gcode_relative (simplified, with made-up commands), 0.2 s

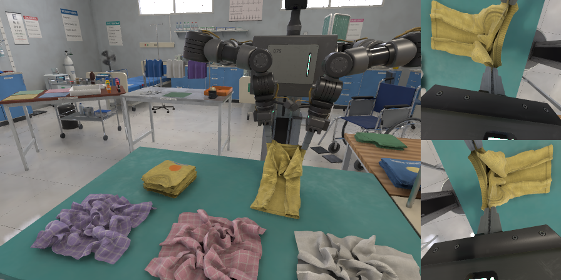R 454 -58 950, -4 18 -98, 100 -8 -5, 2. L 463 71 942, -3 -18 -98, -100 9 2, 2. Base. Camera 1306 -47 1277, -89 -25 -37, -27 96 0

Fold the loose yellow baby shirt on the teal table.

T1 G91 G1 X6.4 Y-0.8 Z-0.5 A-0.4 B0.7 C0.0 S0.0
T2 G91 G1 X6.3 Y-0.3 Z-0.7 A0.1 B1.1 C0.0 S0.0
